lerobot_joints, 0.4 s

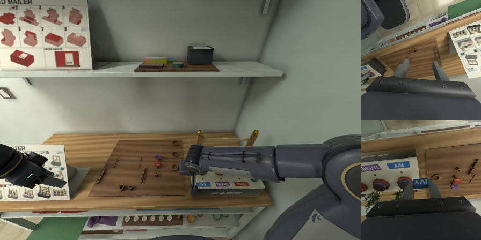R joints -24 18 16 121 -45 48 68, 378 -54 179, 33 1 -94, 0 100 1, 39. L joints 20 -19 -11 101 -8 80 -59, 273 418 323, 23 -11 -97, 42 91 0, 63. Torso joints 550. Base. Camera 59 0 720, 81 -1 -59, -1 -100 0
{"right_j1.pos": -23.8, "right_j2.pos": 17.6, "right_j3.pos": 15.7, "right_j4.pos": 121.2, "right_j5.pos": -45.0, "right_j6.pos": 47.6, "right_j7.pos": 68.4, "right_grip.pos": 35, "left_j1.pos": 20.3, "left_j2.pos": -18.9, "left_j3.pos": -11.4, "left_j4.pos": 100.6, "left_j5.pos": -8.0, "left_j6.pos": 79.5, "left_j7.pos": -58.7, "left_grip.pos": 57, "t1.pos": 550.0, "forward.pos": 0.0, "left.pos": 0.0, "turn_left.pos": 0.0}

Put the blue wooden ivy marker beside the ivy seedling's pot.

{"right_j1.pos": -16.1, "right_j2.pos": 11.0, "right_j3.pos": 12.4, "right_j4.pos": 126.1, "right_j5.pos": -44.5, "right_j6.pos": 43.1, "right_j7.pos": 57.7, "right_grip.pos": 0, "left_j1.pos": 20.3, "left_j2.pos": -18.9, "left_j3.pos": -11.3, "left_j4.pos": 100.6, "left_j5.pos": -8.0, "left_j6.pos": 79.5, "left_j7.pos": -58.6, "left_grip.pos": 57, "t1.pos": 550.0, "forward.pos": 0.0, "left.pos": 0.0, "turn_left.pos": 0.0}
